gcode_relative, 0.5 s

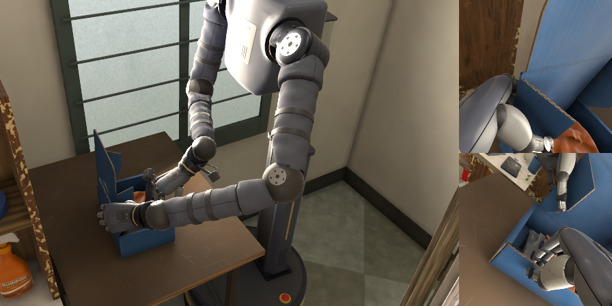R 394 124 76, 14 2 -99, 98 11 14, 0, tips 16 40 124, 21 53 125, 4 53 125, -12 52 122, -27 52 109. L 540 140 150, -17 -75 -64, -98 22 0, 57, tips 15 -4 124, 21 -75 125, 4 -76 125, -12 -77 121, -27 -80 109. Base. Camera 711 1093 1086, -37 -70 -61, -90 42 7

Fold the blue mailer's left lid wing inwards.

T2 G91 G1 X5.9 Y-1.7 Z0.4 A0.0 B0.1 C4.0 S47.0
T2 M100 (index) 0.0 6.3 0.0
T2 M100 (middle) 0.1 8.1 0.0
T2 M100 (ring) 0.0 8.0 0.0
T2 M100 (little) 0.1 6.3 -0.1
